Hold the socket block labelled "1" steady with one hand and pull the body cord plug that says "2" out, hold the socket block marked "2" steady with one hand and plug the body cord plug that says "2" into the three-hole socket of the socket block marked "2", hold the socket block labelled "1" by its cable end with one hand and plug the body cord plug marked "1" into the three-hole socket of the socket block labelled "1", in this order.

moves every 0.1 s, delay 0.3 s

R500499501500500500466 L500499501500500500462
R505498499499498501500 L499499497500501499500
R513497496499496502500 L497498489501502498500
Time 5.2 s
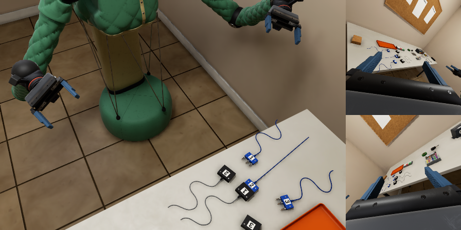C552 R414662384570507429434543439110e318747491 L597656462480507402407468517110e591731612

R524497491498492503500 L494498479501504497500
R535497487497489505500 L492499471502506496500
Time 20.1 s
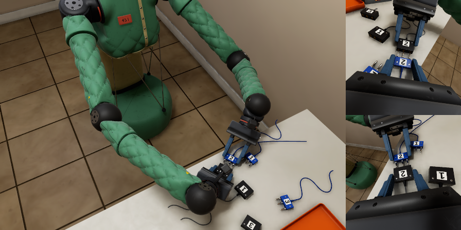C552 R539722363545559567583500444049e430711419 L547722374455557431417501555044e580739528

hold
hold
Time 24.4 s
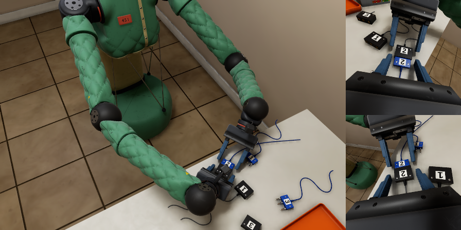C552 R538720361545559567583500444075e430709419 L544720370454557432417499556060e576738523

R514491479501513499500 L534488512500514499500
R514494480501512499500 L533494511501513500500
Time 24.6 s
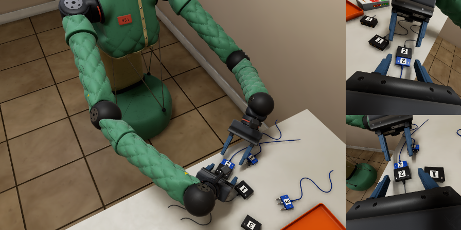C552 R539716358548559565580500440076e431706418 L547715372450557434420499560060e578735523

R511497482500511499500 L528497510501511500500
R510497486500509499500 L524499509500509499500
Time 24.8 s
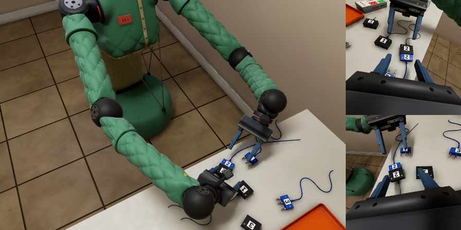C552 R542713353555558561574500433076e433702418 L554712374444557440426500568063e581732524

R507500490500507500500 L520500507500508499500
R505500495500506500500 L513503505500506499500
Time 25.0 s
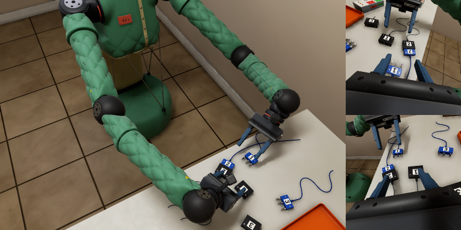C552 R545713348560557556569500427076e435699418 L561712376439557446433499574063e583728523

R501502498 L507504504500504499500
R499502501500502499500 L503503502
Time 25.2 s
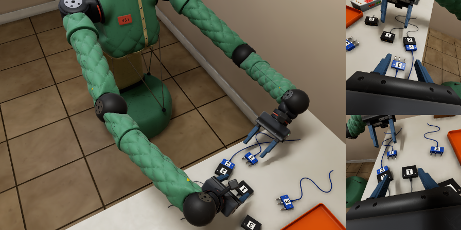C552 R547713345563556553564500423076e437696419 L566712378436558450438500578063e584725523

hold
R498499504500501500500
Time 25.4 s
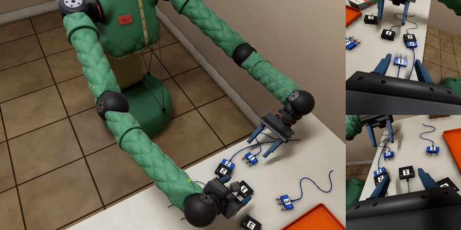C552 R548713343565557550561500421076e439694419 L569713379434558452441500581063e584724522

hold
hold
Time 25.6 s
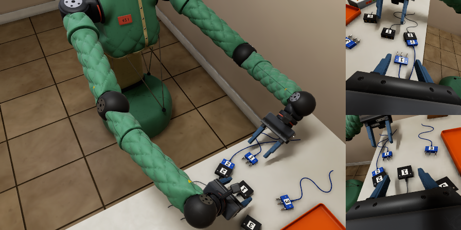C552 R549714343566556550560500420076e439694419 L569714379434558453442500582063e584724522

L500498501
hold
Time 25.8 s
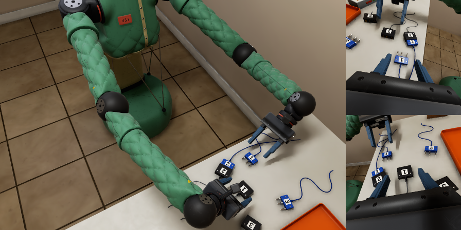C552 R549714342566556550560500420076e439695419 L569714379434558453442500581063e584724522

L499498501
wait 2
R500502506 L497503499500500500489
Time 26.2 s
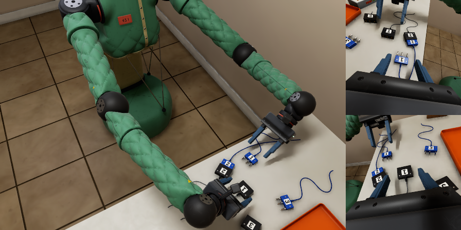C552 R549714342566556550560500420076e439695419 L569714379434558453442500581063e584724522

R503507507 L495507497
R505511508 L493511495
R506511509499501500500 L493512495
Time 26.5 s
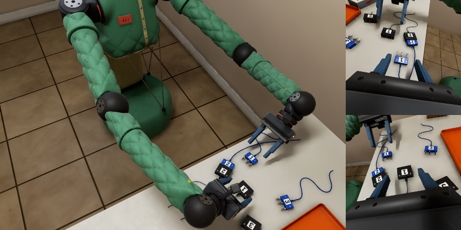C552 R549714342566556550560500420076e439695419 L569714379434558453442500581063e584724522

R505510509 L492512496
R504508508500500499481 L493509497500500500500e488505490
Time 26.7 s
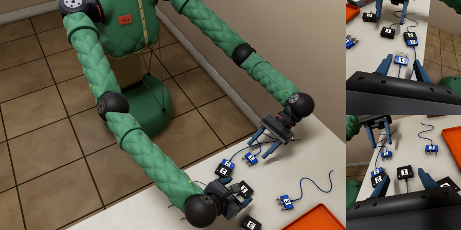C552 R550716343566556550560500420076e440695420 L568716378434558453442500581052e583724522

R503506507 L494506498
R501504506500500500500 L496503498
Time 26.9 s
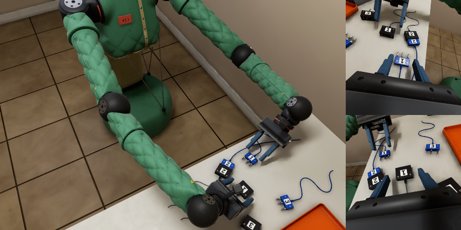C552 R552719344566557549559500420076e440698420 L567719377434558453442500582052e582725521

R499500505
L499499501
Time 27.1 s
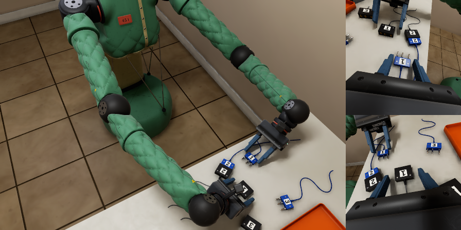C552 R553721345566556549560500420075e440699421 L566721376434559453442500581052e581727521

hold
R498498503500500500460 L500498501500500500460
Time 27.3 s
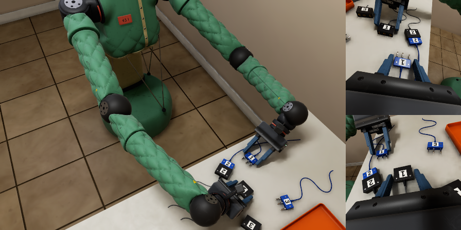C552 R554722346566556549560500420057e441700421 L565722375434558453442500582052e580728520

R498498503500500500460 L500498501500500500460
R498498504500500500460 L499498501500500500460
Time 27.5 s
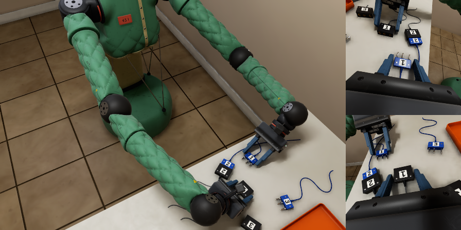C552 R554722346566556549560500420057e441700421 L565722375434558453442500582052e580728520

R497498504500500500490 L499498501500500500460
R497498504500500500490 L499498501500500500490
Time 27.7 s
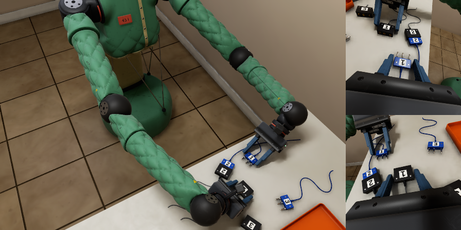C552 R554722346566556549560500420057e441699421 L565723375434558453442500582052e580728520

R498498504500501500490 L499498501500500500490
L500498501500500500490
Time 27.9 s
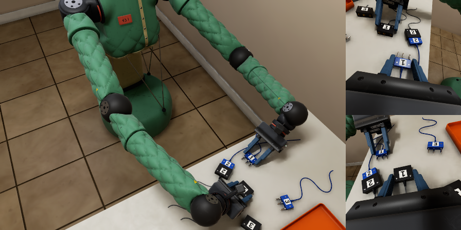C552 R554722346566557549560500420049e441699421 L565722375434558453442500582044e580728520

hold
hold
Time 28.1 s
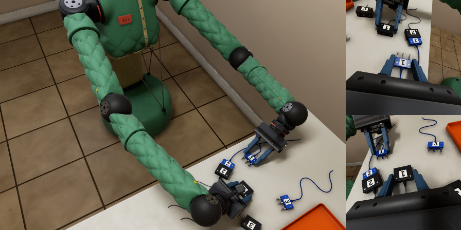C552 R554722346566557549560500420049e441699421 L565722375434558453442500582044e580728520

hold
hold
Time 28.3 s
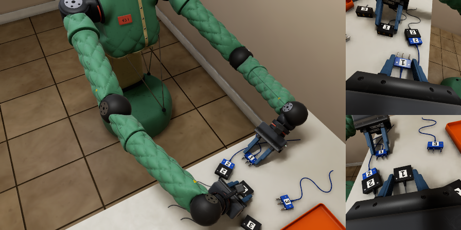C552 R554722346567556549559500419049e441700421 L565722375434558453442499582044e580728520

L501490490
L503482479
L503484470500499499500
R497498504 L503494465
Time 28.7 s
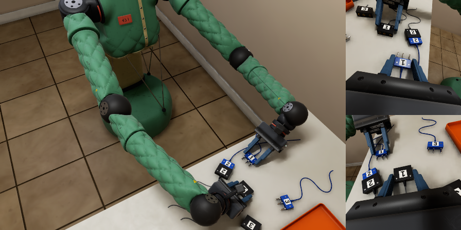C552 R554722346567556549559500419049e441700421 L565722375434558453442499582044e580727520

L501502468
L498505474
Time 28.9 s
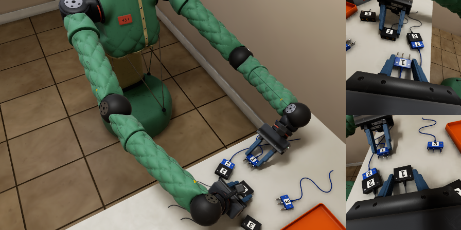C552 R554722346566557549559500419049e441700421 L566719371433558454442499582044e578723516

L497506483
R499498504 L495506491
